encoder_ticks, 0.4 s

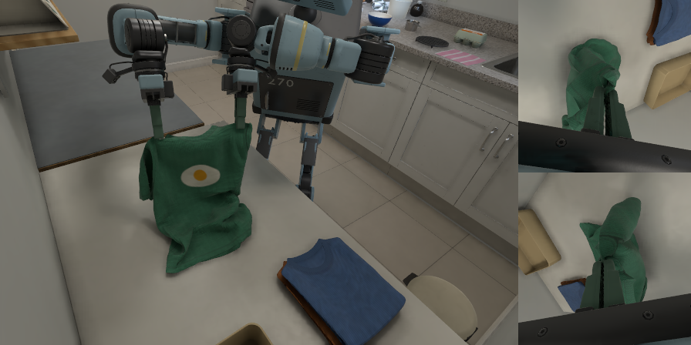R joints 138 53 -93 94 -87 70 104, 627 -271 224, 46 23 -85, -74 -42 -52, 2. L joints 135 -8 -85 79 -108 100 21, 533 -104 223, 53 11 -84, 74 43 52, 4. Torso joints 364. Base. Camera 1174 38 626, -76 -10 -65, -18 98 6
3619,2649,984,3118,1060,2843,3227,2,3586,1959,1078,2949,817,3184,2291,4,364,0,0,2048

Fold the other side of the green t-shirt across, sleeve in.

3593,2695,959,3180,1058,2899,3233,0,3514,1946,1090,2986,847,3162,2365,0,364,0,0,2048
